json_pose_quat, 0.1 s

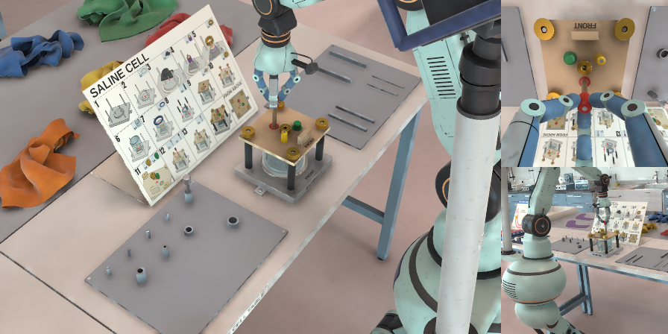R 454 -68 195, -1 0 -100, 49 87 -1, 12, tips 0 -14 146, 13 7 146, -12 6 146. Base. Camera -181 870 1100, 43 -57 -70, -80 -60 -1
{"arm": {"position": [0.454, -0.068, 0.195], "rotation": [0.004, -0.254, -0.967, 0.002], "gripper": 0.012, "thumb": [0.000, -0.014, 0.146], "index": [0.013, 0.007, 0.146], "middle": [-0.012, 0.006, 0.146]}, "base": [0.000, 0.000, 0.000]}

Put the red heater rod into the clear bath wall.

{"arm": {"position": [0.454, -0.068, 0.191], "gripper": 0.000, "thumb": [0.000, -0.004, 0.141], "index": [-0.003, 0.000, 0.137], "middle": [0.003, -0.002, 0.137]}}
